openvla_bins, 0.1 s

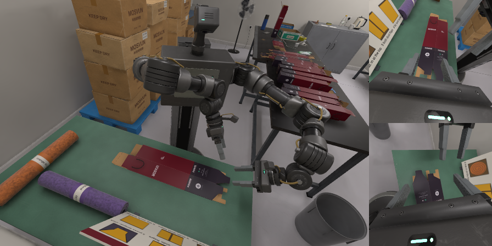R 169 122 753, 29 94 19, -24 26 -94, 110. L 210 213 685, -85 16 50, 31 -63 72, 56. Base. Camera 786, 9 -73 -68

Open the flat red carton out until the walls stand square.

127 133 133 128 128 128 255 127 133 133 128 128 128 130 128 128 128
